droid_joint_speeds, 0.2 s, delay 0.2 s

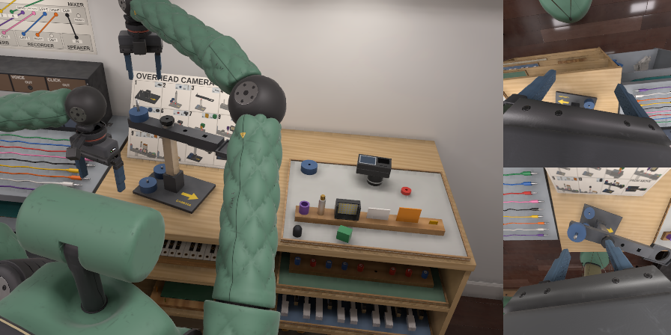R joints 129 -13 -98 56 -49 97 37, 687 371 384, 0 1 -100, 53 -85 -1, 66. L joints 139 72 -100 141 129 -101 72, 393 301 237, 0 0 -100, 0 100 0, 110. Torso joints 472. Base. Camera -276 -446 966, 72 36 -59, 45 -89 2

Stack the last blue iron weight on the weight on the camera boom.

[-0.07, 0.26, -0.04, 0.08, -0.10, 0.04, -0.22, 0.40, 0.00, 0.01, 0.00, 0.00, 0.00, 0.00, 0.00, 0.00, 0.000, 0.000, 0.000, 0.00]
